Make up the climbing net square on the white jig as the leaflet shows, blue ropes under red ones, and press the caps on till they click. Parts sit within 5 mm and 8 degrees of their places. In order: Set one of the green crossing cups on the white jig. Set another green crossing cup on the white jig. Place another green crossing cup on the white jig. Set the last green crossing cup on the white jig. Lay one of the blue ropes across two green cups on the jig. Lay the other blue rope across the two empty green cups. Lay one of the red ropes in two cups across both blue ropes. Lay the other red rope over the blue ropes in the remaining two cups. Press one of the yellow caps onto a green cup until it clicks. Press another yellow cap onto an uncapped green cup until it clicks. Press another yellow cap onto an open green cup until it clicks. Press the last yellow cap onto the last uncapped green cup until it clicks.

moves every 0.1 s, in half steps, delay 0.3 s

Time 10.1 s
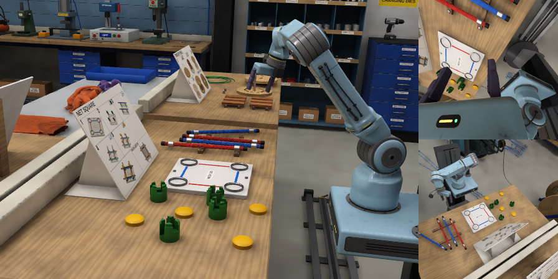C518 R553591673475596510588518545072e569538586

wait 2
R498502501
R494506501502498499500
R488508503502496499500
R485512505503494501500e502500504
R483516506504492500500e502498504
R478518504504492500500e499500503
R471520505506490499500e495502504
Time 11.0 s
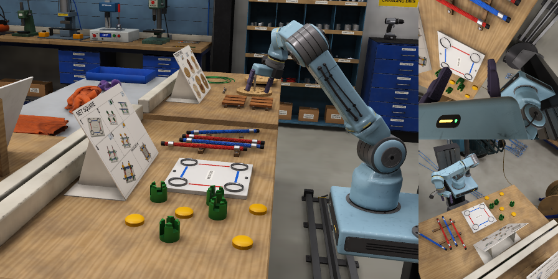C518 R551592673476596510587517546072e568539586

R468524507507488501500e496504506
R463528507507488501500e496504506
R459530507507488501500e495504507
R455532504508486503500e495504507
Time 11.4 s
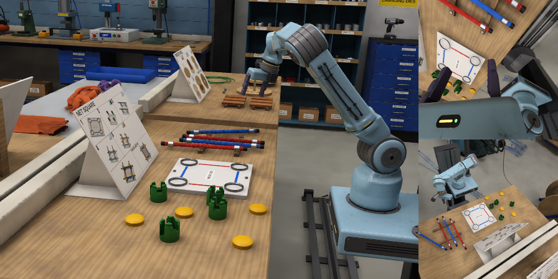C518 R547596674475596512584515552072e568539587

R450536502511484504500e495506507
R447536501511486504500e495506507
R442538499512486506500e493506508
R438538496512484506500e493506508
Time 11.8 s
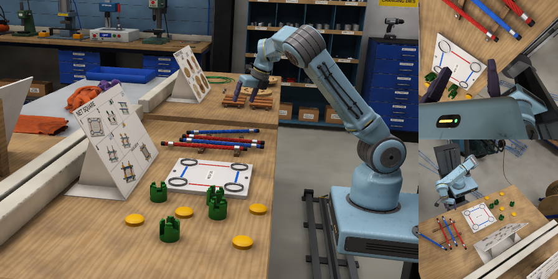C518 R538602676473595515578513561072e566540589

R434540492512484507500e494506510
R432540488511486508500e494506510
R430540483511486510500e494506510
R428540479511486510500e495506509
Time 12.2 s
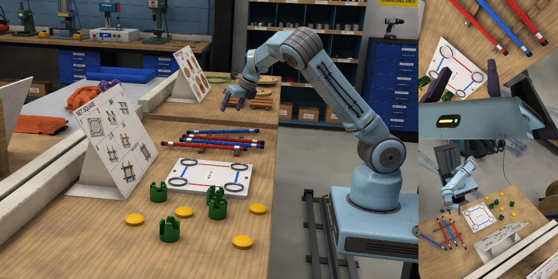C518 R525611675468593519570510570072e565541591

R428538475511488510500e495506509
R428536470512490512500e495506509
R425534465511490513500e495506509
R427532460511492513500e494506510
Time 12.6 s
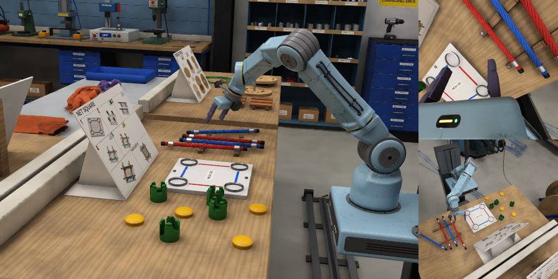C518 R509620672460589523562508578072e563543593

R430528456509494514500e495504509
R434526450509496514500e496504511
R438522450509498514500e496504511
R439518443507498514500e496504511
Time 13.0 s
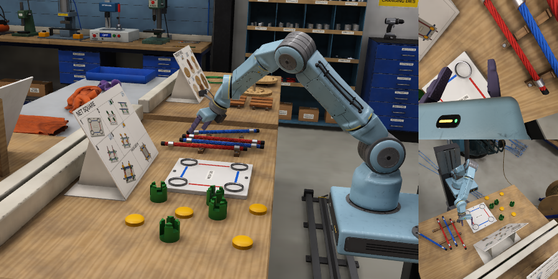C518 R493628665451583527556506583072e561545595

R445516442506500513500e498504510
R452512441505502511500e498504510
R457508439504504509500e498504510
R461504437504504509500e498502510
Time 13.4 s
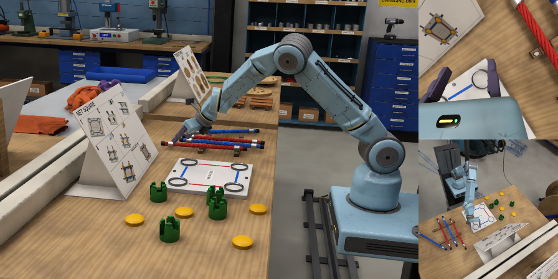C518 R479633654442576531554507584072e560546596

R466502434503504507500e498504510
R471500434503506505500e498504510
R478498435502508504500e497504508
R483498433501508502500e496504506
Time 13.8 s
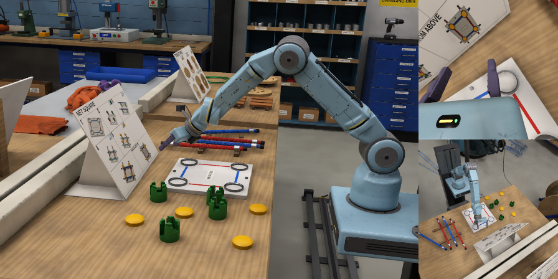C518 R470635640438570535555508583072e559547598

R488498433500506500500e496506506
R491498431499506498500e495506504
R496498431499508498500e495508503
R500498431498508496500e493508503
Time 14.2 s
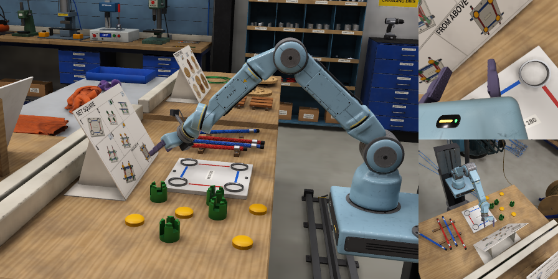C518 R465635626438568539560508580072e559548600

R503498432497506495500e493508503
R506498435497504495500e493510503
R508498434497504495500e492512502
R511496439499504494500e492510502
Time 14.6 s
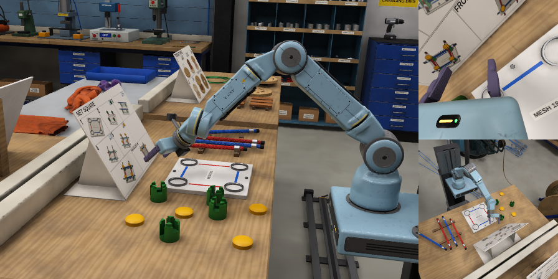C518 R464634611441569542564508576072e558550600

R512494443498504492500e490510503
R513494449497504493500e492510502
R514492451497504493500e492510502
R515490453498502492500e492510502
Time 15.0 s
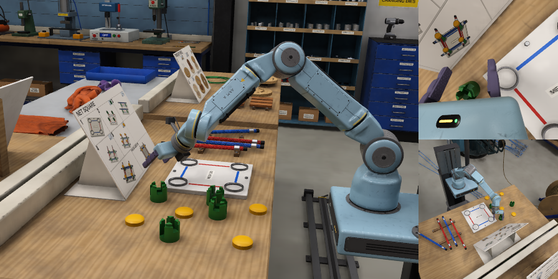C518 R465634596446573543567506574072e556552601

R514492460499500494500e494508501
R512492465499500494500e494508501
R511490468497502495500e494508501
R511490472497502495500e496506502
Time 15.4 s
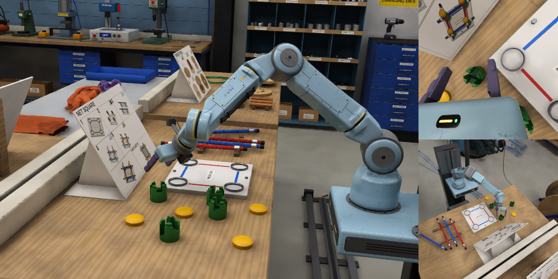C518 R468632586451576543569504572072e554554601

R511492477499500494500e496506502
R508492480e496504502
R506494486499500498500e498502501
R506496488499500498500e498502501
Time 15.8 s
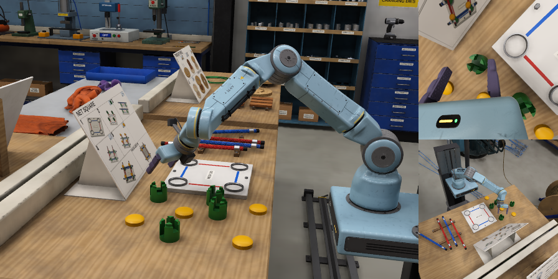C518 R471630578455579542570502571072e553555602

R505496493e498502501
R502498495499500498500
hold
hold
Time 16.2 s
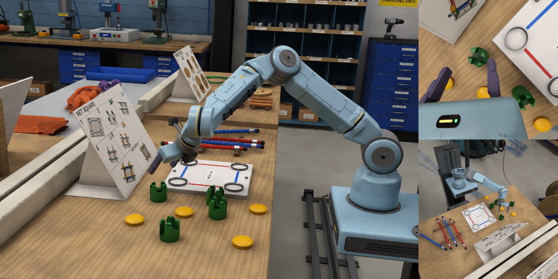C518 R473629575457580541570500572072e553556602

hold
R498514501500500500492
R495534503
R488560508
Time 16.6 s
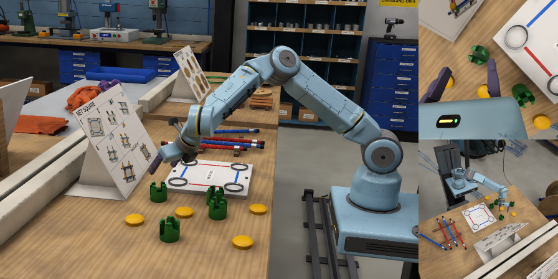C518 R473628574458581541570500572072e552556602

R485578510e470546503
R482574509e471550505
R484562508e475544503
R487542506
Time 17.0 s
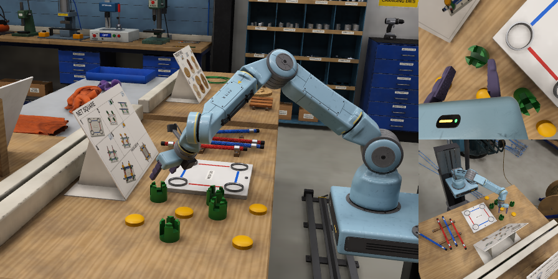C518 R472636575458581541570500572064e550560602

R491524504
R496510502
hold
hold
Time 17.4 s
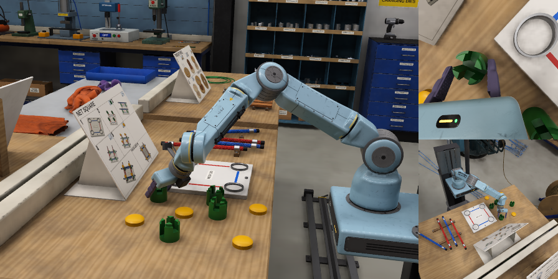C518 R468649577458581541570500572064e544569602

hold
hold
R500500500500500500478
hold
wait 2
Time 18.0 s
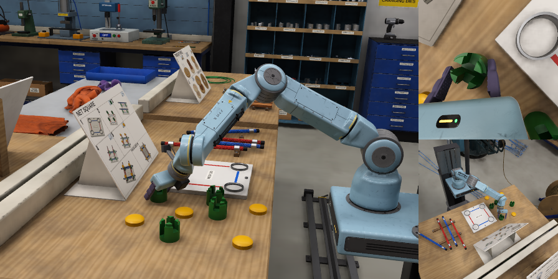C518 R468650577458581541570500572064e544570602

hold
hold
R501492502
R500478504
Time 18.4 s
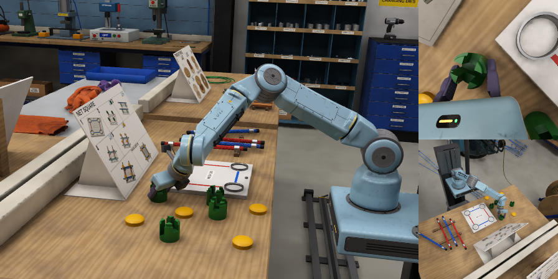C518 R468650577458581541570500572051e544570602

R503464521500494500500
R511462546500484500500e529468555
R514464566500476500500e537468577
R515472568500468500500e543472586
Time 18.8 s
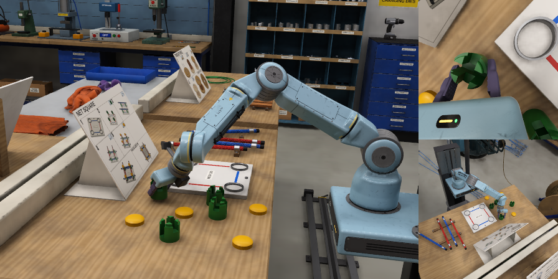C518 R468647578457581541569500572051e545569603

R513478565500464500500e546480587
R513480565500464500500e546486587
R513482565500464500500e548492586
R514486566498464501500
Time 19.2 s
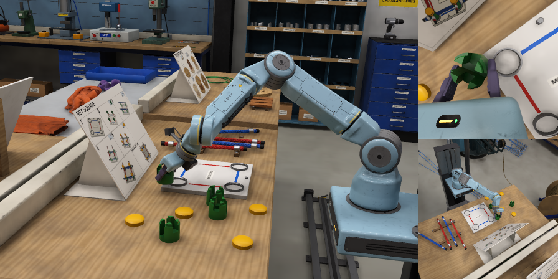C518 R471640591450580532553500585051e552562617

R514488566498464501500
R514488566500464500500
R516490566500464500500e552522581
R516492566500462500500e553534583
